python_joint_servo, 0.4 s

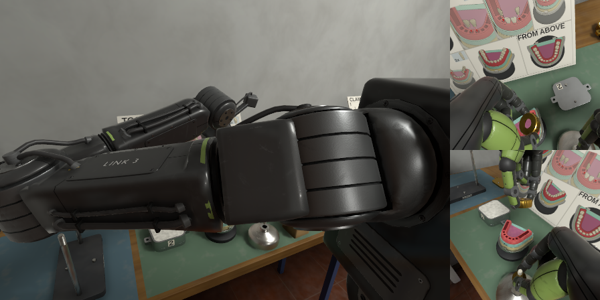R joints 50 21 -71 117 48 -63 55, 330 118 106, -32 37 -87, 76 65 0, 0, tips 15 34 125, 16 54 126, 6 44 64, -10 42 57, -22 42 52. L joints 53 68 -51 136 65 -84 90, 379 209 169, -14 -40 -91, -90 -33 29, 16, tips 15 -25 124, 15 -66 125, 6 -45 63, -10 -43 56, -22 -41 51. Torso joints 473. Base. Camera -128 351 482, 89 -22 -41, -23 -97 4
right.servo_j([0.864, 0.358, -1.231, 2.045, 0.834, -1.099, 0.956])
right.gripper.move(0.000)
right.move_thumb(0.015, 0.034, 0.125)
right.move_index(0.016, 0.054, 0.126)
right.move_middle(0.006, 0.044, 0.064)
right.move_ring(-0.010, 0.042, 0.057)
right.move_little(-0.022, 0.042, 0.052)
left.servo_j([0.927, 1.191, -0.882, 2.369, 1.137, -1.462, 1.567])
left.gripper.move(0.016)
left.move_thumb(0.015, -0.025, 0.124)
left.move_index(0.015, -0.066, 0.125)
left.move_middle(0.006, -0.045, 0.063)
left.move_ring(-0.010, -0.043, 0.056)
left.move_little(-0.022, -0.041, 0.051)
torso.move(0.473)
base.move(0.000, 0.000, 0.000)

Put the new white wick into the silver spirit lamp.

right.servo_j([0.830, 0.366, -1.249, 2.022, 0.806, -1.061, 0.933])
right.move_thumb(0.016, 0.042, 0.123)
right.move_index(0.018, 0.045, 0.123)
right.move_ring(-0.011, 0.042, 0.057)
right.move_little(-0.021, 0.041, 0.052)
left.gripper.move(0.000)
left.move_thumb(0.017, -0.041, 0.120)
left.move_index(0.017, -0.051, 0.120)
left.move_ring(-0.011, -0.042, 0.056)
left.move_little(-0.021, -0.041, 0.052)
